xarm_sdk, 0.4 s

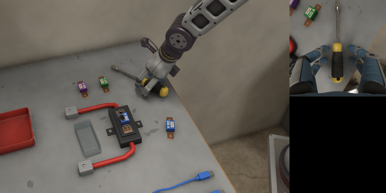R 802 -180 23, 39 -17 -91, -40 -92 0, 50, tips 18 -33 147, 18 33 147, -18 39 147, -18 -39 147. Base. Camera 643 572 715, 16 -69 -70, -97 -23 0
arm.set_servo_cartesian([801.9, -180.4, 23.3, -179.9, -25.1, -23.6])
arm.set_gripper_position(335)
arm.move_thumb(18.3, -32.8, 146.9)
arm.move_index(18.4, 32.9, 146.5)
arm.move_middle(-18.4, 38.7, 146.5)
arm.move_ring(-18.4, -38.6, 146.7)
base.move(0.0, 0.0, 0.0)

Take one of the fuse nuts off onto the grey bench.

arm.set_servo_cartesian([802.0, -180.3, 57.9, -179.9, -25.1, -23.6])
arm.set_gripper_position(336)
arm.move_thumb(18.3, -33.6, 146.9)
arm.move_index(18.4, 33.2, 146.5)
arm.move_middle(-18.4, 33.3, 147.2)
arm.move_ring(-18.4, -33.1, 147.1)
base.move(0.0, 0.2, 0.0)
